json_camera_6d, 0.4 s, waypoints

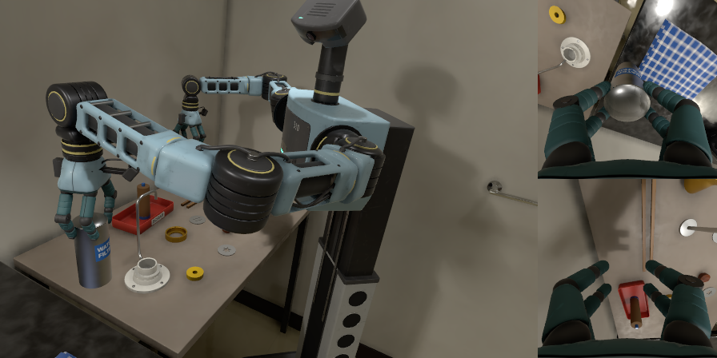R -305 -135 1346, -12 91 40, 85 30 -43, 46, tips 19 -31 131, 19 31 131, -19 31 131, -19 -31 131. L -324 82 639, -12 91 40, -1 40 -91, 39, tips 19 27 130, 19 -28 131, -19 -28 130, -19 27 131. Base. Camera 664, 12 -91 -40
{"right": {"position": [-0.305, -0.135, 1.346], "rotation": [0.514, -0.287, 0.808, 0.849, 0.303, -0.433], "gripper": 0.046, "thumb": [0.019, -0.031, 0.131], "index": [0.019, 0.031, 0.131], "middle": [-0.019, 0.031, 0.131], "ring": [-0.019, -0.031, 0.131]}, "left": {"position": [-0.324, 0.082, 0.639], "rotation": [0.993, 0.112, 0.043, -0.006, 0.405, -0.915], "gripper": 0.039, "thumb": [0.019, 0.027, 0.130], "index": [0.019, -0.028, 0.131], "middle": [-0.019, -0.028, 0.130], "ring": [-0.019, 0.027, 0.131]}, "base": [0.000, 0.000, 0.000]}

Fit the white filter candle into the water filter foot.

{"right": {"position": [-0.242, -0.184, 1.483], "rotation": [0.664, -0.229, 0.712, 0.739, 0.348, -0.577], "gripper": 0.046, "thumb": [0.019, -0.032, 0.131], "index": [0.019, 0.031, 0.131], "middle": [-0.019, 0.031, 0.131], "ring": [-0.019, -0.032, 0.131]}, "left": {"position": [-0.324, 0.082, 0.638], "rotation": [0.993, 0.112, 0.043, -0.006, 0.404, -0.915], "gripper": 0.023, "thumb": [0.017, -0.011, 0.112], "index": [0.022, 0.027, 0.090], "middle": [-0.016, 0.026, 0.087], "ring": [-0.016, -0.027, 0.087]}, "base": [0.000, 0.000, 0.000]}
